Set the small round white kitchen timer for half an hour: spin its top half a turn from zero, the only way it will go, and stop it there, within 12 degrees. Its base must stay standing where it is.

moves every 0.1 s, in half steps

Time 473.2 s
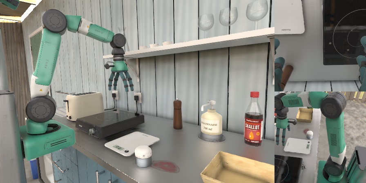C507 R476522482500600500430500571126t518426647i518574647m482574647r482426647e409441451

Rt500501500i500499500m500499500r500501500
R502502492500502500500t500512500i500488500m500488500r500512500
R506506481500506500500
R512512459500510500500t500510499i500490499m500490499r500510499
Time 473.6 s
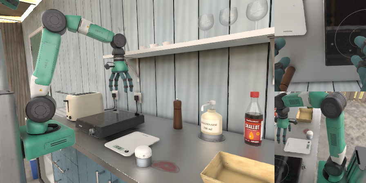C507 R477523479500600500432500573109t518437647i518562647m482562647r482438647e409441451

R520518439500516500500t500506499i500490499m500490499r500510499
R525524421500522500500t500506500i500489500m500489500r500511500
R529530410500524500500t500506500i500488500m500488500r500512500
R531532406500524500500t500506500i500495500m500495500r500505500
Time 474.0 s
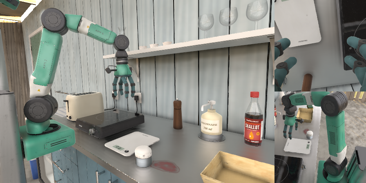C507 R481527464500600501442499582091t518444647i518551647m482551647r482449647e411441447

R530532404499526498500t500507500i500495500m500495500r500505500
R529532407497526499500t500501500i500498500m500498500r500502500
R529534407498526501500t500505500i500485499m500485499r500515499
R530534409500524500500t500503500i500499500m500499500r500501500
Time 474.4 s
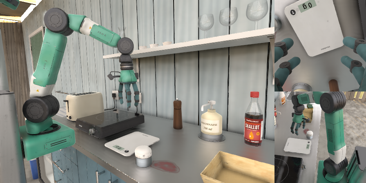C507 R489535441499600501461499592075t518451646i518541646m482541646r482459646e418443442

R529538407499524498500t500506500i500494500m500494500r500506500
R528540408497526499500t500502500i500506500m500506500r500494500
R529542410498526501500
R530544411497524499500i500505500m500505500r500495500
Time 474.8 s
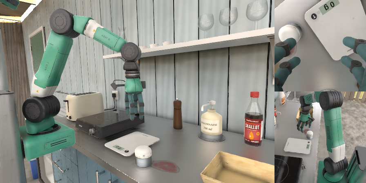C507 R495544421499600501479499598075t518454647i518545646m482545646r482455646e428447435

R528548412499524498500
R525550421499524498500
R522550431500522500500
R517544448498518501500
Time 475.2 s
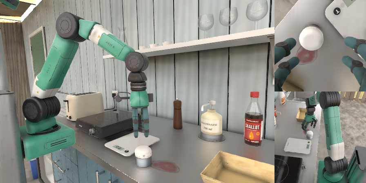C507 R501555405500600501496499600077t518454647i518546646m482546646r482454647e438453426

R511532465497512499500
R505520484499506498500
hold
hold
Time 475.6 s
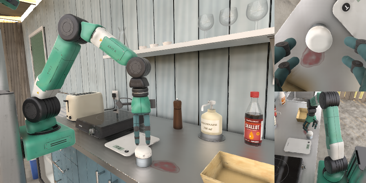C507 R502559401500600500500500600077t518454647i518547646m482547646r482453647e441456423

R500500500
hold
R500502500
R502512499
R502524499t500505500i500495500m500495500r500505500
R501538497
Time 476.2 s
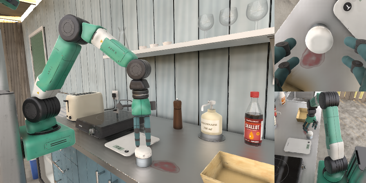C507 R502561401500600500500500600075t518455647i518546646m482546646r482454647e442457423

R501544497t500505500i500495500m500495500r500505500
R501544497t500505500i500495500m500495500r500505500
R500540500t500505500i500495500m500495500r500505500
R500530500t500505500i500495500m500495500r500505500
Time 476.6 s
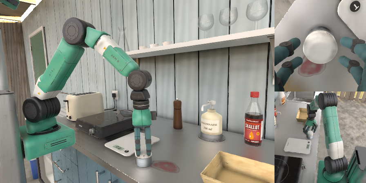C507 R502570401500600500500500600063t518461647i518540646m482540646r482460647e446461421

R500518500t500505500i500495500m500495500r500505500
R500510500t500505500i500495500m500495500r500505500
Rt500505500i500495500m500495500r500505500
Rt500505500i500495500m500495500r500505500
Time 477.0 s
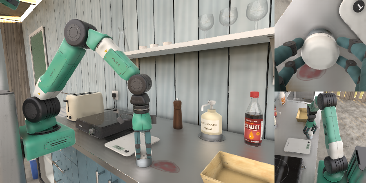C507 R502573401500600500500500600051t518467647i518534647m482534647r482466647e448462420

Rt500499500i500495500m500495500r500505500
Rt500506499i500492499m500492499r500508499
Rt500518495i500476493m500476493r500524493
R500504500t500528490i500463485m500463485r500538485
R500512500t500529489i500460483m500460483r500540483
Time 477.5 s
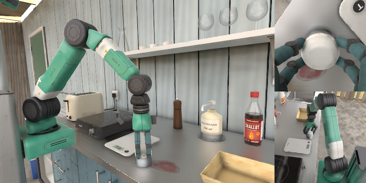C507 R502574401500600500500500600044t519470646i518531646m482530646r482470646e448462420

R500520500500506500500
R500522500500522500500
R500520500501544502500
R500520500501574502500
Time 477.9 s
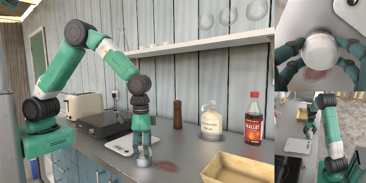C507 R502574401501600500524500597044t519471646i518531646m482530646r482470646e448462420

R500520500501596502500
R500520500501606502500
R500520500501610502500
R500520500501610502500
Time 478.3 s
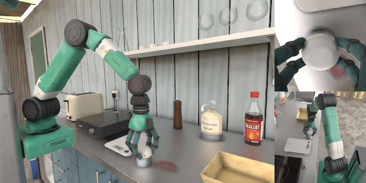C507 R502574401500600500579500561044t519471646i518531646m482530646r482470646e448462420

R500520500501610502500
R500520500501610502500
R500520500500610500500
R502520499500610500500
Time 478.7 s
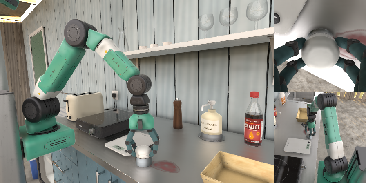C507 R502574401501600500597499476044t519471646i518531646m482530646r482470646e448462420

R502520499501610502500
R502520499501610502500
R502520499500610500500
R500520500500608500500
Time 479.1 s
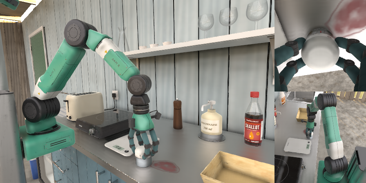C507 R502574401501600500550499413044t519471646i518531646m482530646r482470646e448462420

R500520500501602502500
R502520499501582502500
R500520500501556502500
R500520500500528500500
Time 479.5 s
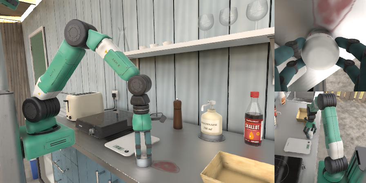C507 R502574401500600500502500400044t519471646i518531646m482530646r482470646e448462420

R500520500501510502500
hold
hold
R500512500t499520494i500471491m500471491r500529491
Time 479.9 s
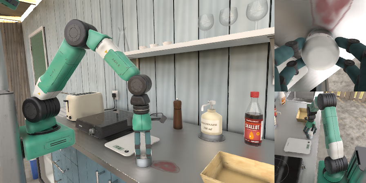C507 R502574401500600500498500400044t519471646i518531646m482530646r482470646e448462420

R500504500t500506499i500491499m500491499r500509499
R500502500t500499500i500501500m500501500r500499500
Rt500497500i500503500m500503500r500497500
R500502500t500495500i500504500m500504500r500495500
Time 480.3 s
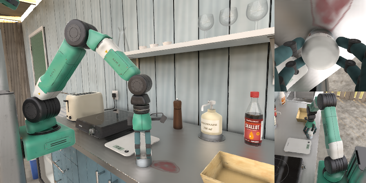C507 R502574401500600500498500400050t519467646i518534646m482533646r482467646e448462420

R500498500t500483500i500516500m500517500r500483500
R500488500t499484500i500516500m500517500
R500478500t499490500i500511500m500511500r500490500
R500464500i500503500m500503500
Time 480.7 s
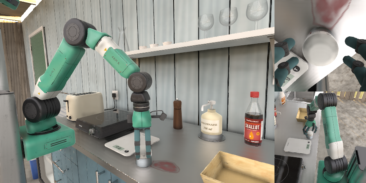C507 R502571401500600500498500400080t519452646i518548646m482548646r482452646e447461421

R502452499
R500448500
R500450500
R500460500
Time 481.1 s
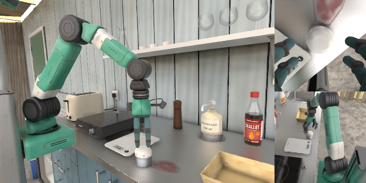C507 R502559401500600500498500400080t518452646i518548646m482548646r482452646e442457422

R500474500
R500488500
hold
hold
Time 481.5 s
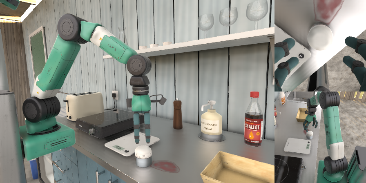C507 R502557401500600500498500400080t518452646i518548646m482548646r482452646e441456423

hold
hold
hold
hold
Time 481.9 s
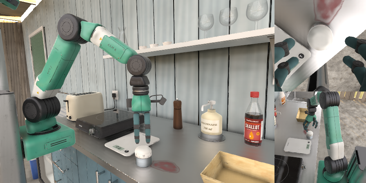C507 R502557401500600500498500400080t518452646i518548646m482548646r482452646e441456423

hold
hold
hold
hold
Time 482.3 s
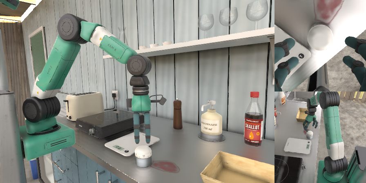C507 R502557401500600500498500400080t518452646i518548646m482548646r482452646e441456423

done
